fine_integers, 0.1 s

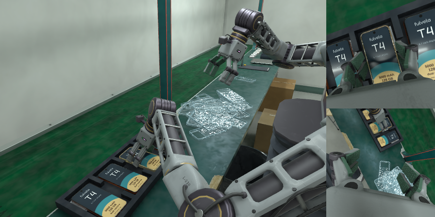R 461 -103 297, 33 37 -87, 75 -66 0, 104. L 648 162 40, 43 2 -90, 3 -100 -1, 81. Camera 202 712 565, 47 -77 -43, -86 -52 -2
46127,-10272,29697,-25970,-11641,-6861,10375,64803,16219,4032,-30451,-332,-6894,8127

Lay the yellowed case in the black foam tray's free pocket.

46145,-10275,29716,-25967,-11641,-6852,10376,64795,16207,3878,-30345,-304,-7005,9642
